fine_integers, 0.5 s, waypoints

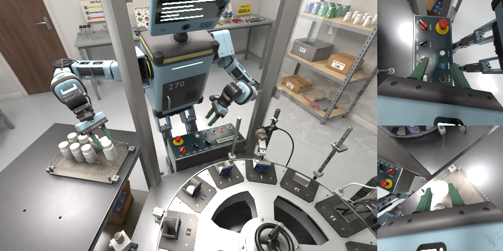R 278 -477 323, 45 22 -87, 44 -90 0, 40. L 278 55 233, -19 -52 -83, -94 35 -1, 56. Base. Camera 957 -418 904, -68 34 -65, 47 88 -2
27772,-47747,32267,-28505,-6671,-7636,4033,27822,5480,23262,15000,-21576,4585,5629,0,0,0

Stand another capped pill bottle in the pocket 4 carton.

36459,-46708,37257,-29437,-4073,-7977,3082,27833,5484,23235,15003,-21576,4582,5629,6,-3,-1
